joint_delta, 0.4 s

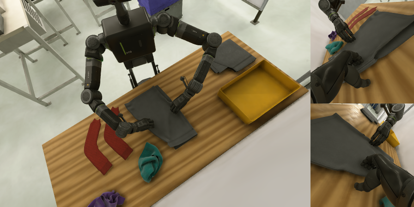R joints 68 25 -68 62 104 -77 -77, 527 -87 816, -1 5 -100, -26 97 5, 62, tips 15 8 124, 21 85 126, 4 85 125, -13 86 122, -28 88 109. L joints 68 54 -80 98 100 -48 -43, 460 167 816, 1 -5 -100, -26 96 -5, 62, tips 15 -8 125, 21 -85 125, 4 -85 125, -13 -86 121, -28 -88 109. Torso joints 269. Base. Camera 839 32 1786, -42 -1 -91, 27 95 -14

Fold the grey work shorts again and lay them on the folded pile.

R499497499495499500498491t500506500i500495500m500495500r500495500l500496500 L498497499497498501501492t500495500i500505500m500505500r500505500l500505500 B500500500
